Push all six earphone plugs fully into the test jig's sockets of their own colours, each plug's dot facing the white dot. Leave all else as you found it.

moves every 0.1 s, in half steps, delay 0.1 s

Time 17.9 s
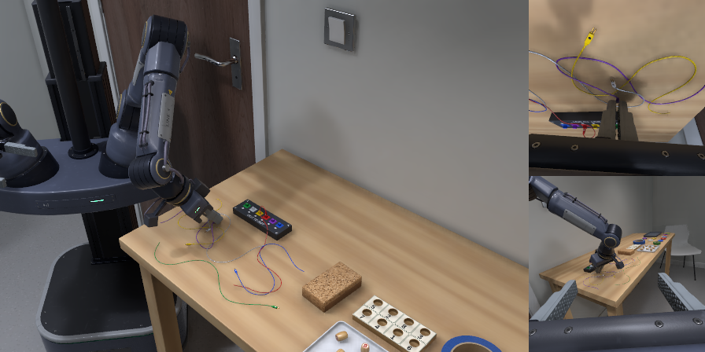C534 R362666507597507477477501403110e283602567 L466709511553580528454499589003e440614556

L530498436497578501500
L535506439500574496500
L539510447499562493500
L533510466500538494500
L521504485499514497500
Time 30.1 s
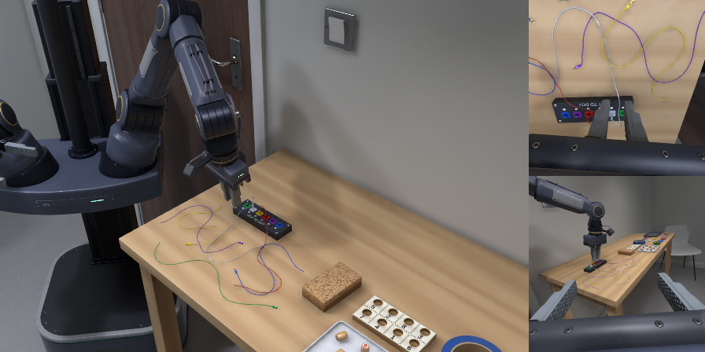C534 R362666507597507478477501403110e283602566 L474696511502599511439493579018e447609573

L457496472451524564500
L449502467452530561500
L439510463455534559500
L433522458462538562500e571568464
L431532457474538565500
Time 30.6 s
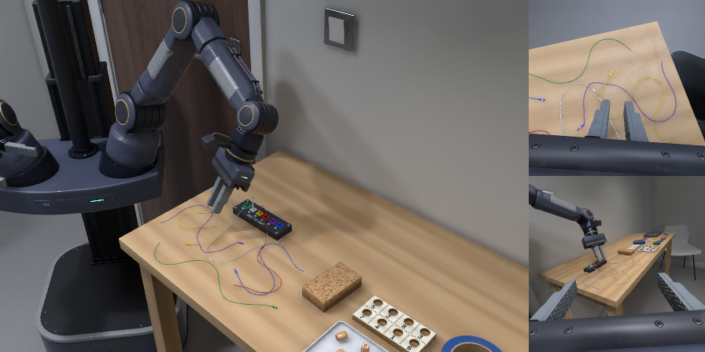C534 R362666507597507477477501403110e283602566 L462696503448583479463501593018e457613577

L441546464489536560500
L453550473498532553500
L474540485501520530500
L487524495499508513500
L495508502
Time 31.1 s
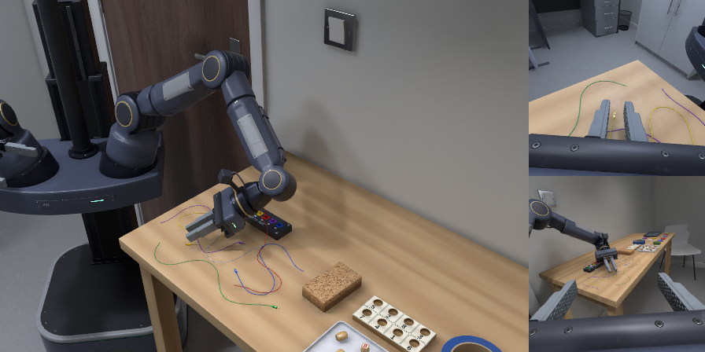C534 R363666507597507477477501403110e283602566 L449706494412547491490500600018e472638561

hold
hold
hold
L497504501500510500494
L497508501500522500500
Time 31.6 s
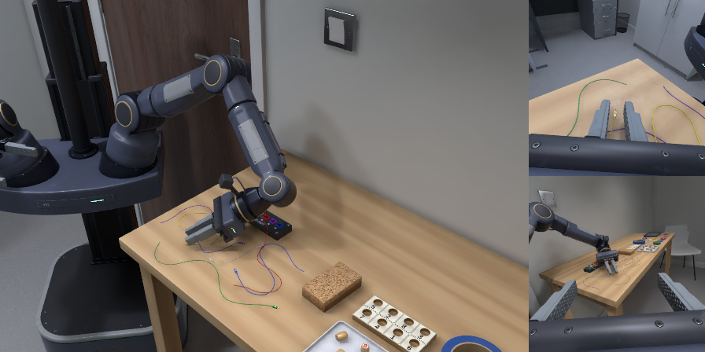C534 R362666507597507477477501403110e283602566 L449707494412547492491500600018e473639560

L496512499501528498500
L497512501501526498500
L497510501500516500500
L497508501500506500500
L499504502
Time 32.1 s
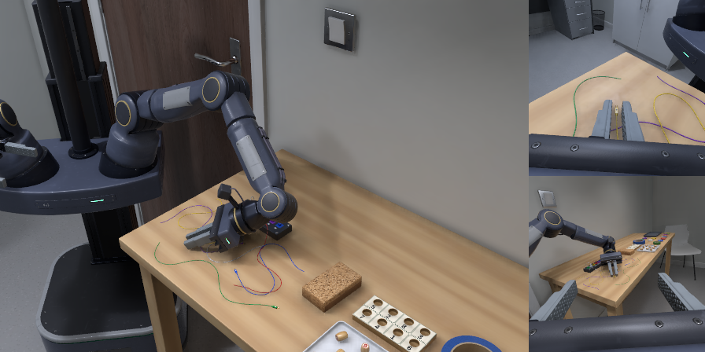C534 R362666507597507477477501403110e283602566 L449710494412547509510500599013e472646553

hold
hold
L499502502
L497498501
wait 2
L499498502
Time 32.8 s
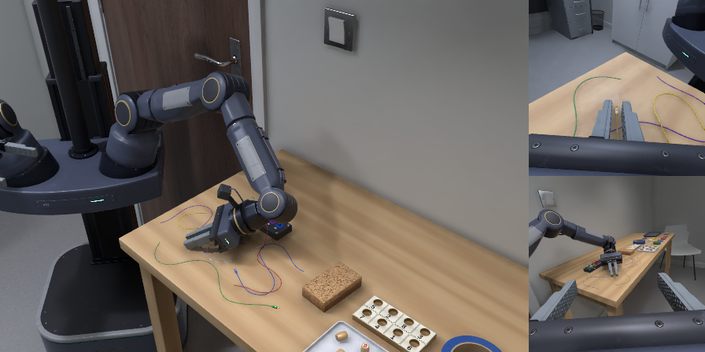C534 R362666507597507477477501403110e283602566 L449710494412547509510500599012e472647552

hold
L499498502500500500487
hold
hold
hold
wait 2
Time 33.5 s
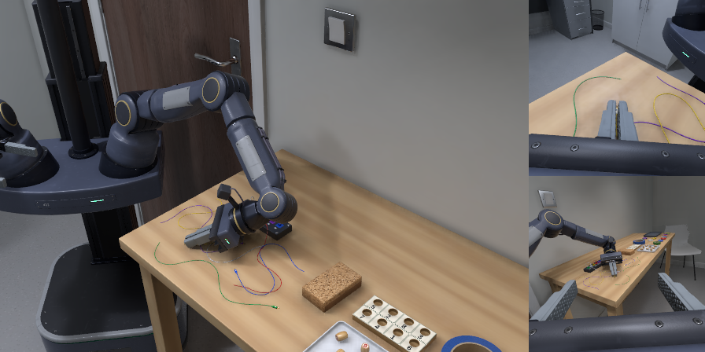C534 R362666507597507477477501403110e283602566 L449710494412547509510500599003e472647552

L499488502
L503476503501498498500
L519454512506492485500
L537438521514486471500
L551436529522476455500
L556448531529468443500
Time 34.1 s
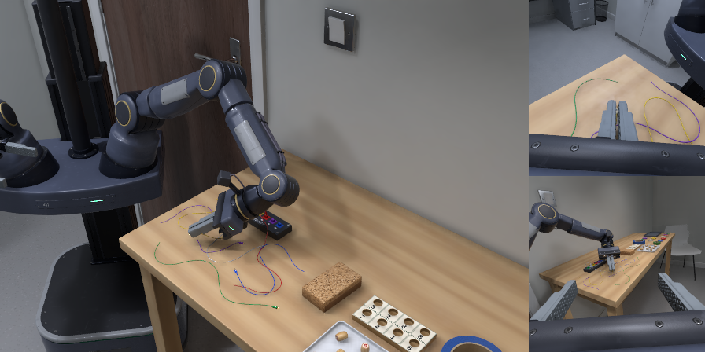C534 R362666507597507477477501403110e283602566 L453702496417555507505494600003e469638556

L562460533533464434500
L560470533533466429500
L558480532531468428500
L555484530529470428500
L553490528527474427500
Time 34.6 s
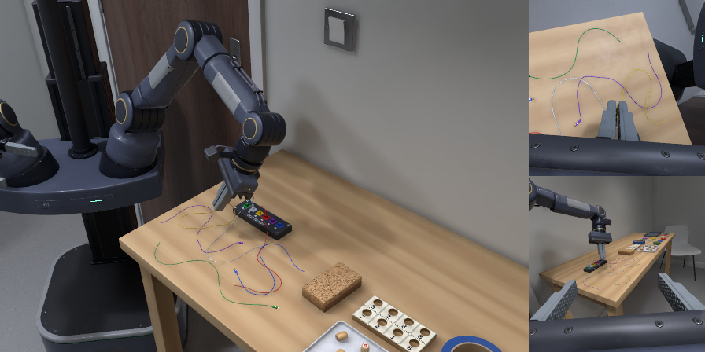C534 R362666507597507477477501403110e283602566 L468693504458590508466476591003e456618565

L552494527526476424500e459472501
L552504527524478423500
L553510528521480426500
L550528526515486441500
L546542525511490457500
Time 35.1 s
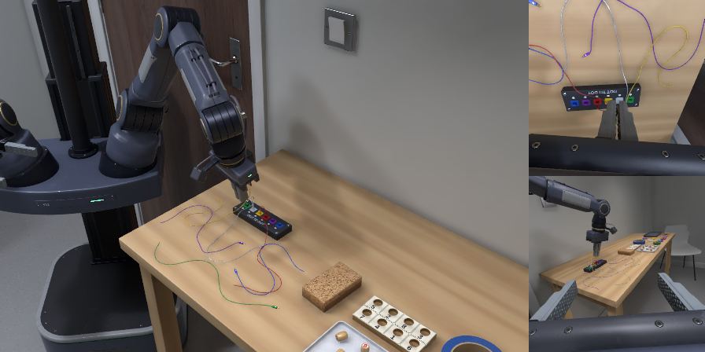C534 R362666507597507477477501403110e283602566 L482693511516595527435490576003e445611565

L529540518505494476500
L510524508
hold
L499502502
hold
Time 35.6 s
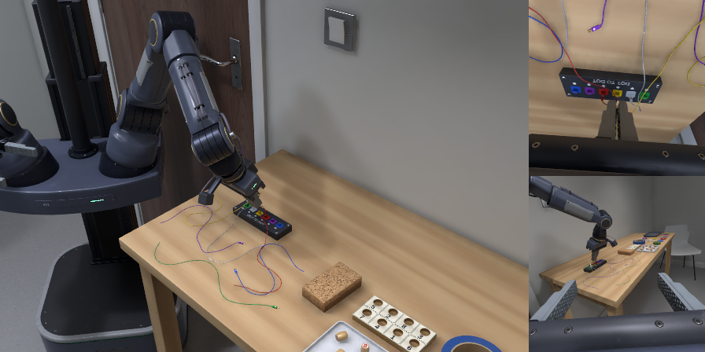C534 R362666507597507477477501403110e283602566 L488700515534588532430500572003e444612561

hold
L497506501
L497516501
L499518502502500501500
L499516502
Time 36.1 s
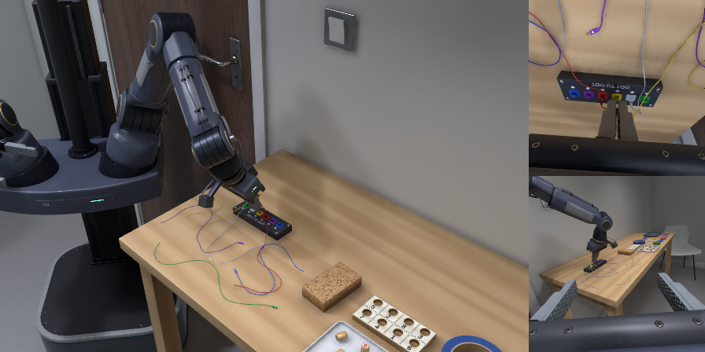C534 R362666507597507477477501403110e283602566 L488703514534588532431500572003e444613560

L499508502
hold
hold
hold
L499504502
L499508502
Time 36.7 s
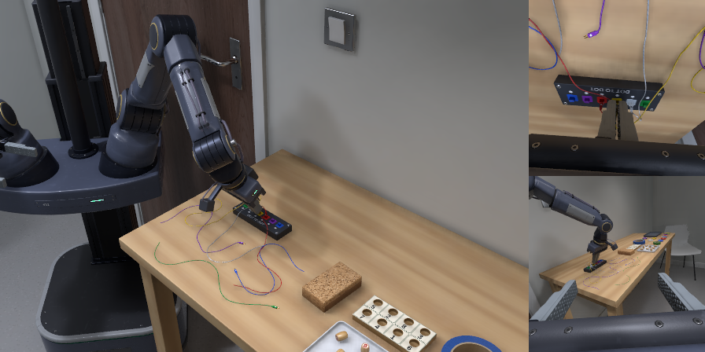C534 R362666507597507477477501403110e283602566 L488705514533588533431499572003e444614559

L499512502
L499514502
hold
L499510502
hold
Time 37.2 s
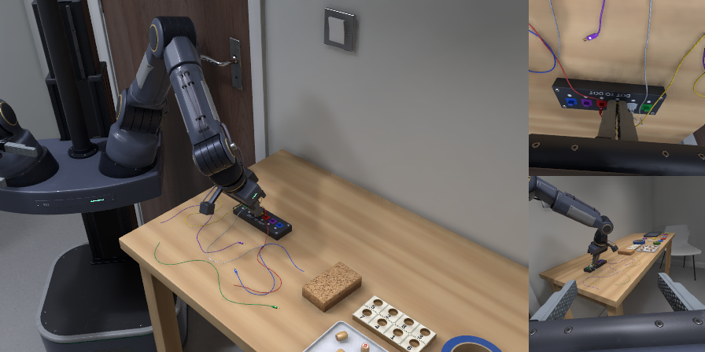C534 R362666507597507477477501403110e283602566 L488706514534588533430500572003e445614558

hold
L499508502
L499512502
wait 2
L499508502
L499504502499500502510
L499502502497500501507
hold
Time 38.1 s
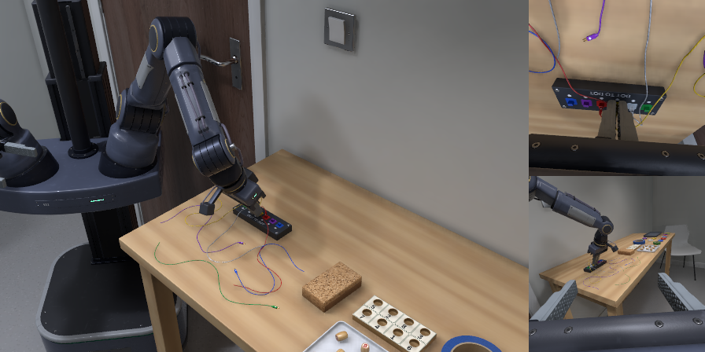C534 R362666507597507477477501403110e283602566 L488706514534588533430500572003e444614558

L499502502499502502500
hold
hold
hold
hold
L498490499
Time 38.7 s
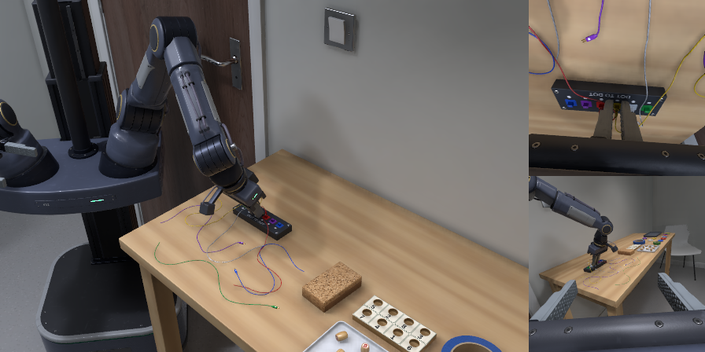C534 R362666507597507477477501403110e283602566 L488707514534588533431500572009e445614558

L495478496500500500509
L487454484507508499500
L481440473518518499500
L480448468533536498500
L486470475548552498500
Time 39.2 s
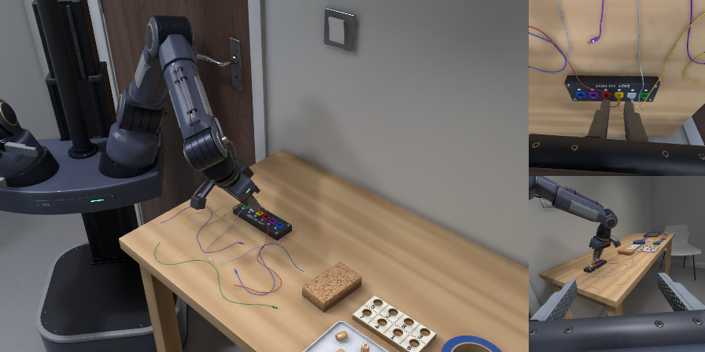C534 R362666507597507477477501403110e283602566 L486697510537585537437494578018e443614557

L487484478556562501500
L490492481556562505500e488526459
L493496484554562511500
L494498487553560513500
L494498489552560514500
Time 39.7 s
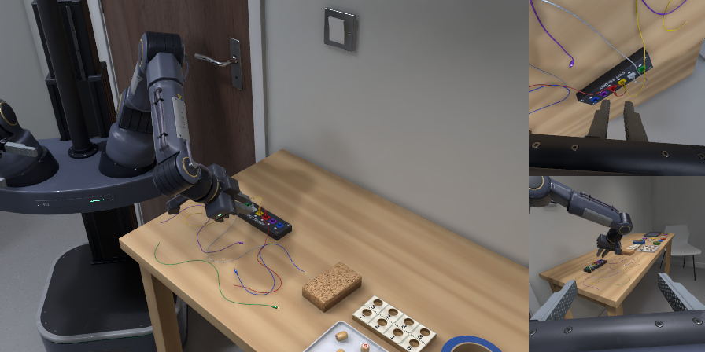C534 R362666507597507477477501403110e283602566 L484695505557567547486452586018e439619547

L492500488552560516500
L496502490551560518500
L496504490553560519500
L495504491553560519500
L495504491552560516500
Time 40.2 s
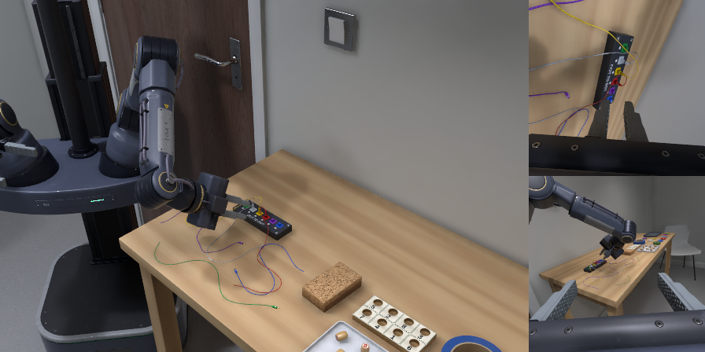C534 R362666507597507477477501403110e283602566 L482695502572556541535420549018e437621544

L497504492552560516500
L497504492552558514500
L497504492555560513500
L497506492553560513500e507494514
L497508492554560511500
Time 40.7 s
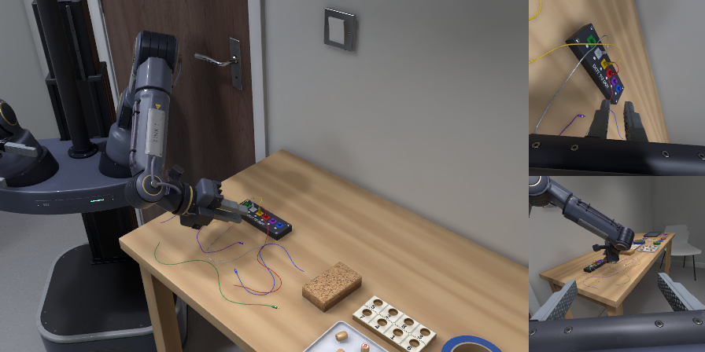C534 R362666507597507477477501403110e283602566 L481697499582551525556419483018e436619546

L498508495555560509500
L496506494554562504500
L496508494555562503500
L497510492554560500500
L497512492555560496500
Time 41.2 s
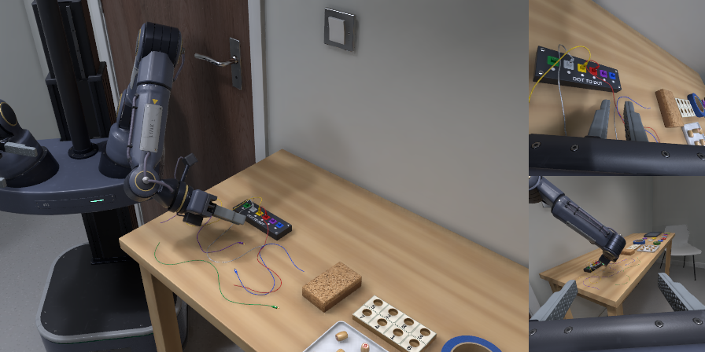C534 R362666507597507477477501403110e283602566 L480699497587549503533446422018e437616551

L498512495554560494500
L498514495555560492500
L498522495552558488500
L497528492548552487500
L497526497532534491500
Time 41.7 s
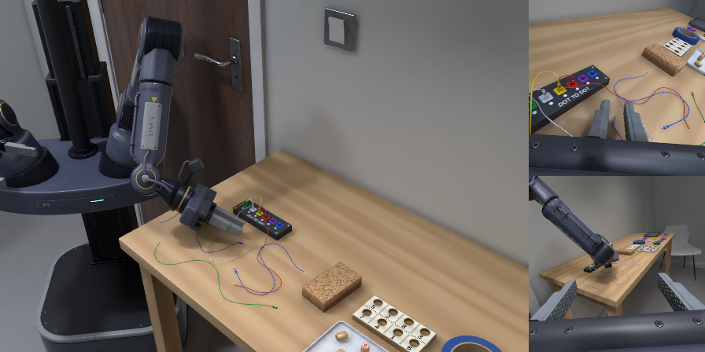C534 R362666507597507477477501403110e283602566 L480704495586547480482491402018e438614554

L498518499
hold
hold
hold
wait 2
L500510500500506500494
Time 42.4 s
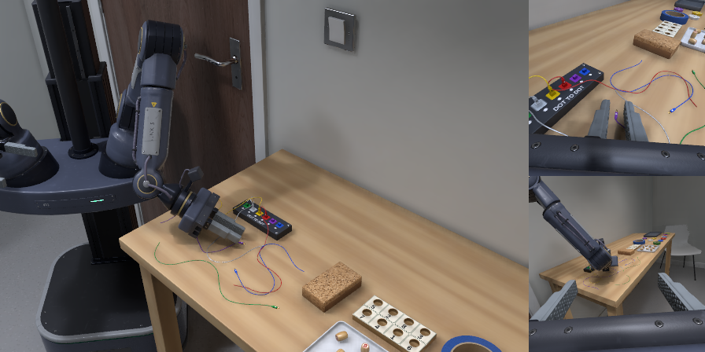C534 R362666507597507477477501403110e283602566 L480707494585547476473500404018e438615552

L500520500500512500500
L502520501500510500500
L499512502
hold
hold
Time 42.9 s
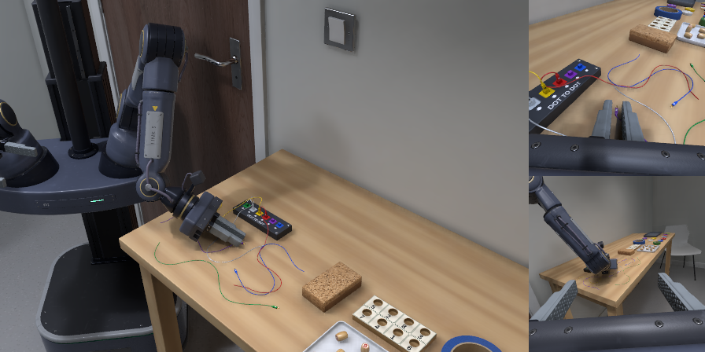C534 R362666507597507477477501403110e283602566 L480711494584546471467500406012e439616551

L497502501
L497500501
L497498501
hold
hold
L499498502500500500487
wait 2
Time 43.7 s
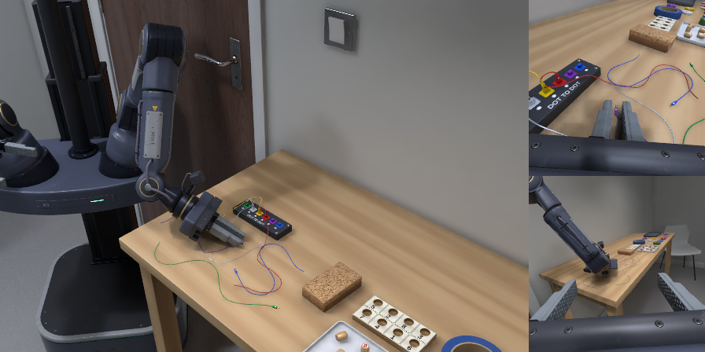C534 R362666507597507477477501403110e283602566 L480711494583547471467500406012e439616551

hold
hold
hold
hold
hold
L499490502
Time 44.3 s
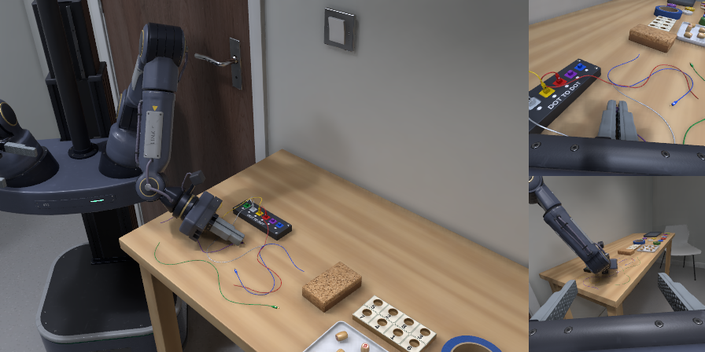C534 R362666507597507477477501403110e283602566 L480710494583547471467500406003e439616551

L501478503497498501500
L504462506489478506500
L508454507478456511500e502492512
L510456508467438513500
L511470511460432510500
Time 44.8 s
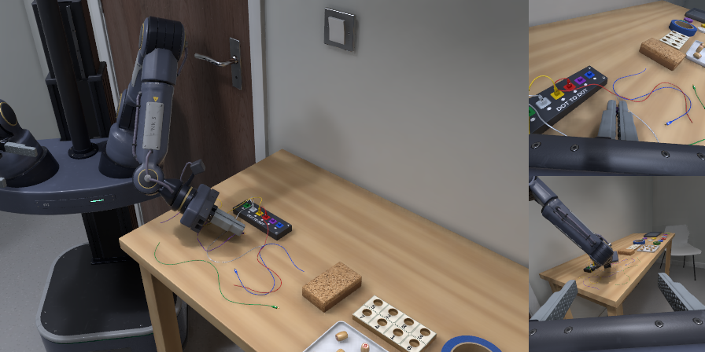C534 R362666507597507477477501403110e283602566 L481703495586549483487489401003e439614554

L510476508454430507500
L508480507452432502500
L509482510447434498500
L509484510447436494500
L509484510444436490500
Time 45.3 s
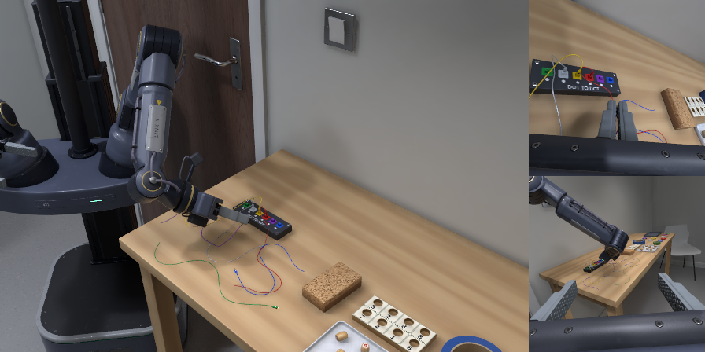C534 R362666507597507477477501403110e283602566 L483697497585551514543449426003e438617549

L510486508444440488500
L510488508443442486500
L510488508442444483500
L509490510443446481500
L509490510441444481500
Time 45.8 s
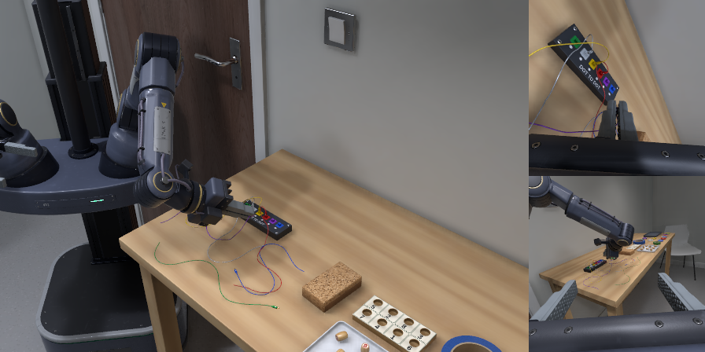C534 R362666507597507477477501403110e283602566 L486694499579553531559420489003e437620546

L509490510441444481500
L512492509442446479500e507504499
L511492511442446479500
L511494511442444479500
L511494511442444479500
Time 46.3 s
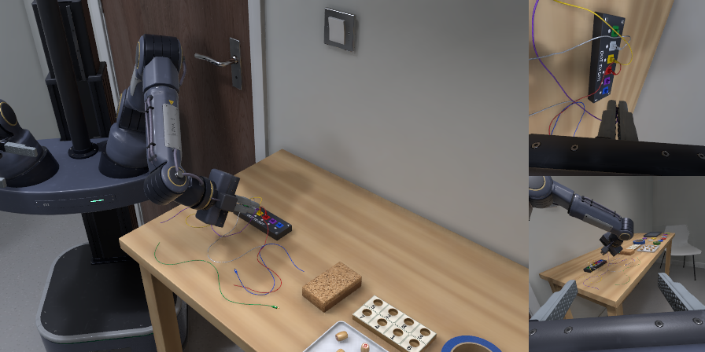C534 R362666507597507477477501403110e283602566 L489693501571558540532423555003e438620545

L511496511443444481500
L511496511442442483500
L511498511443440486500
L513498512444440488500
L513500512443438492500
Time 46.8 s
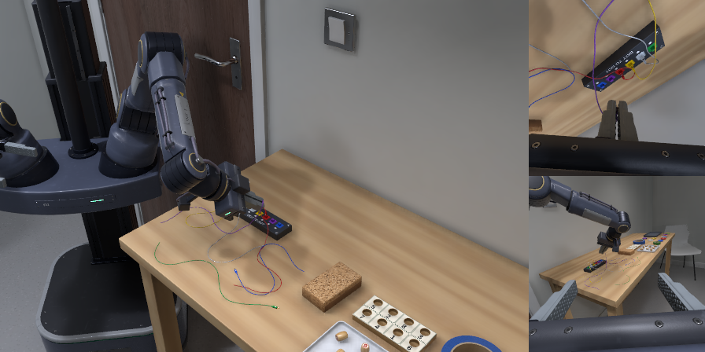C534 R362666507597507477477501403110e283602566 L491692503559568542482460590003e439619547

L513504512447436498500
L514512512448436505500
L514526512458446509500
L514538514468458509500
L511534511480476507500
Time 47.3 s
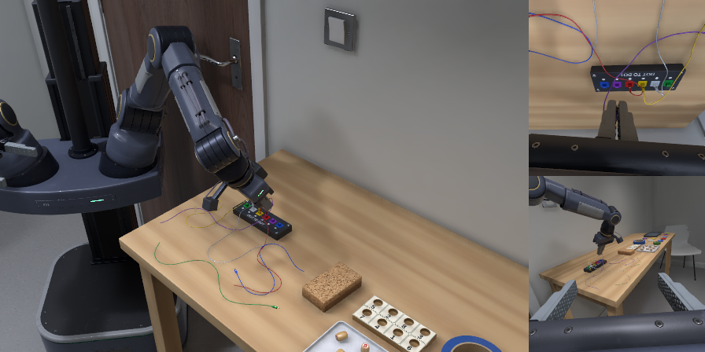C534 R362666507597507477477501403110e283602566 L495696506537586535436497576003e444618552

L504522506
L499508502
hold
hold
hold
L497506501
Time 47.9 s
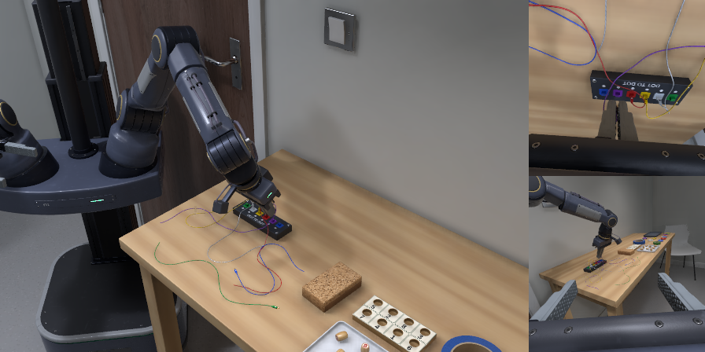C534 R362666507597507477477501403110e283602566 L496701507533589532431500572003e446618553

L497514501e508508497
L499516502
L499512504
L497506501
L499502502
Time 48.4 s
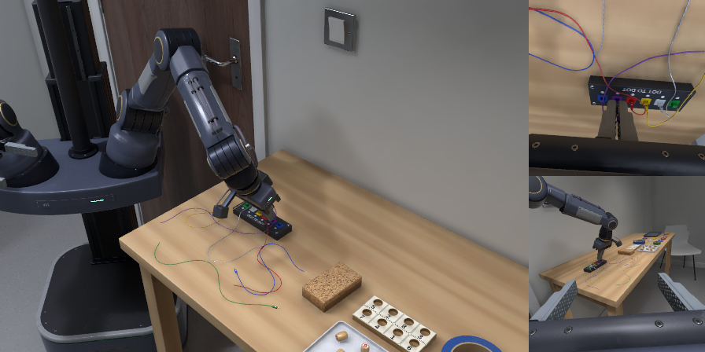C534 R362666507597507477477501403110e283602566 L496704507533589532431500572003e447619553

hold
hold
L499502502
L499508502
L499512502
L499514502500498500500
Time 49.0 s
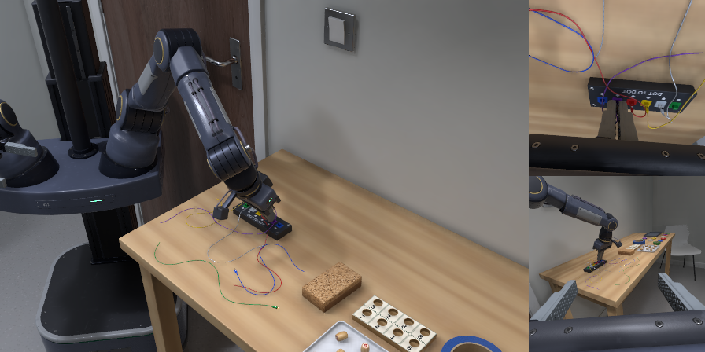C534 R362666507597507477477501403110e283602566 L496705507533589532431500572003e447620553

hold
hold
hold
hold
L497508501
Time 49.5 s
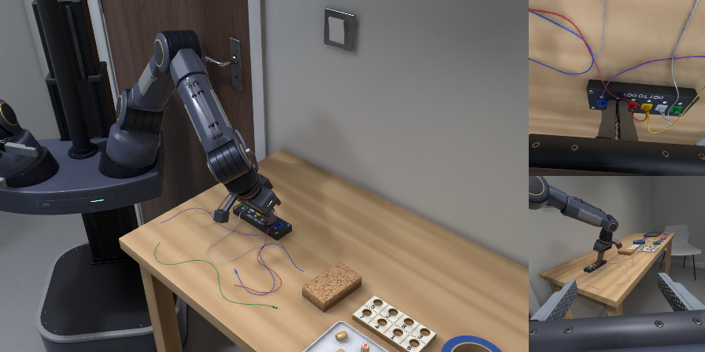C534 R362666507597507477477501403110e283602566 L496706507533588533430500572003e447620552

L497512501
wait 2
L499508502
L499504502499502502510
L499502502499500502507
hold
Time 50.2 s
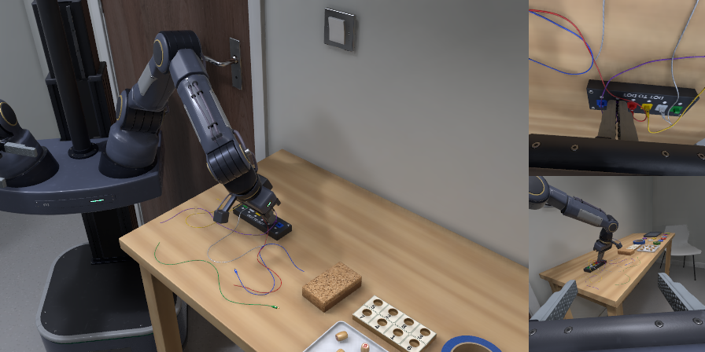C534 R362666507597507477477501403110e283602566 L496706507534588533431500572003e447620552

hold
hold
hold
hold
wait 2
L498490499
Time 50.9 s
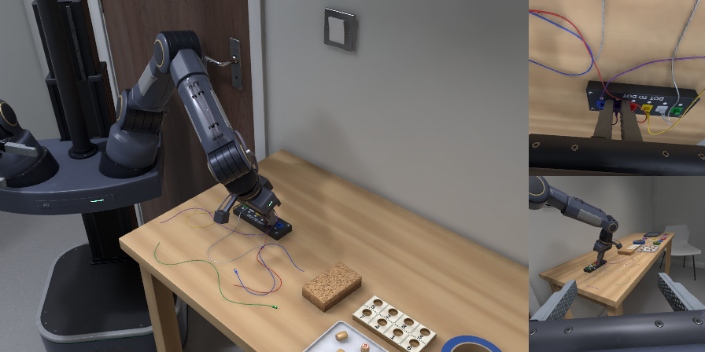C534 R362666507597507477477501403110e283602567 L496707507533588533430500572009e447620552

L493478495500502500509
L482456475499510504500
L472440457496520505500
L466446445494542510500
L469468449490564515500
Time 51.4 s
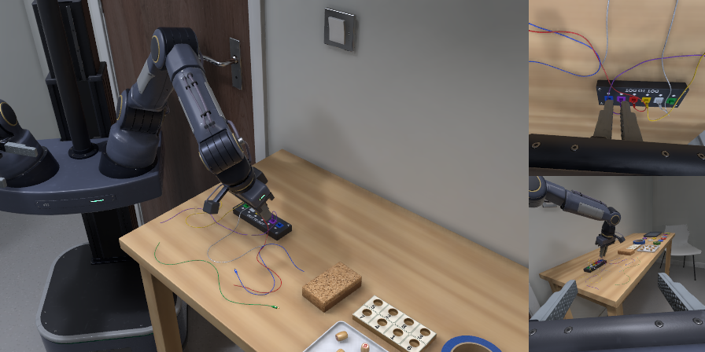C534 R362666507597507477477501403110e283602567 L492697500534590527438499579012e445619553

L473486450488578514500
L475492454487582510500
L477498456485582505500
L480502460485582500500
L481506462485582494500
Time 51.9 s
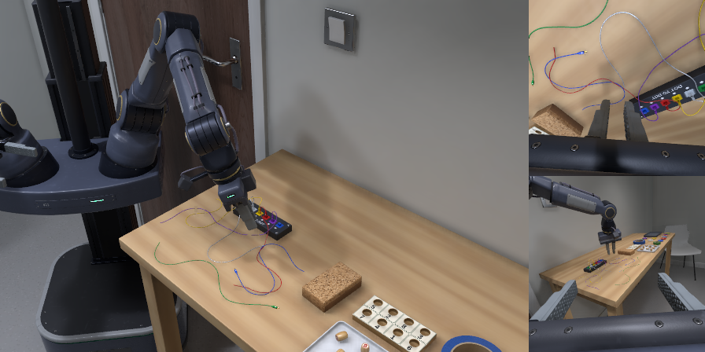C534 R362666507597507477477501403110e283602566 L486695488533594493503506600018e446613562

L481508462486580488500
L480510464483580483500e520496532
L480514464483578478500
L482520465483576474500
L481526462481574471500
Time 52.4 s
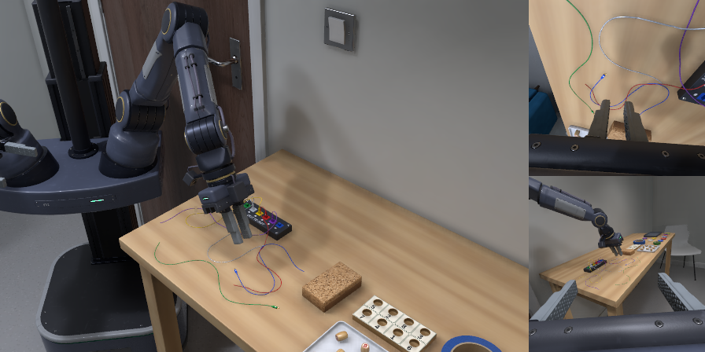C534 R362666507597507477477501403110e283602566 L481698477528586458569512572018e450611570

L482536465482566469500
L486542471483552472500
L488536480490532481500
L494520493
L498508499
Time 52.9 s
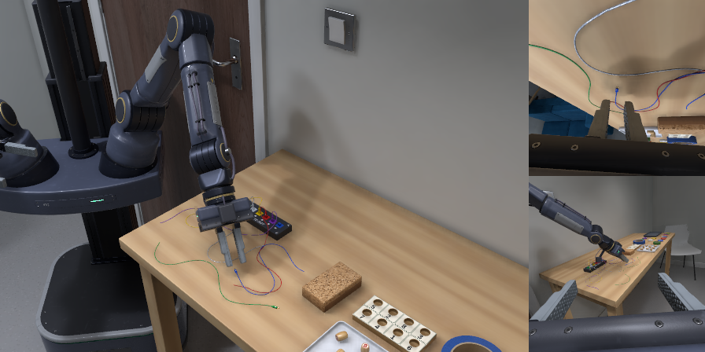C534 R362666507597507477477501403110e283602566 L478707470522575437594500533018e453614568

hold
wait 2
L499502504500500500491
L499508504
L496512505
L496512505
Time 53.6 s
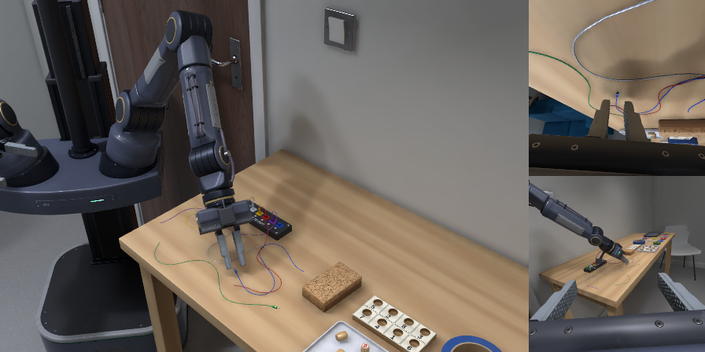C534 R362666507597507477477501403110e283602566 L478709470522575437594500533012e452615566

L497510503
L499508502
hold
hold
L500500500
